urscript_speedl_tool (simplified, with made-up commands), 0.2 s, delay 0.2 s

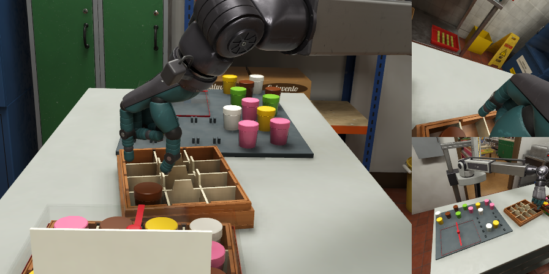R -74 267 668, -1 100 0, -83 -1 56, 28, tips 15 15 122, 15 81 123, 7 35 82, -8 30 75, -18 31 67. Base. Camera 1240, 1 33 94, 100 -3 0

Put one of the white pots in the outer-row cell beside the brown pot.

speedl(in_tool([-0.220, 0.169, -0.012, -0.01, 0.01, -0.12]), a=5)
rq_move(174)
set_thumb([0.000, 0.000, 0.000])
set_index([0.000, 0.000, 0.000])
set_middle([0.000, 0.000, 0.000])
set_ring([0.000, 0.000, 0.000])
set_little([-0.001, 0.003, 0.005])
set_base([0.000, 0.000, 0.00])
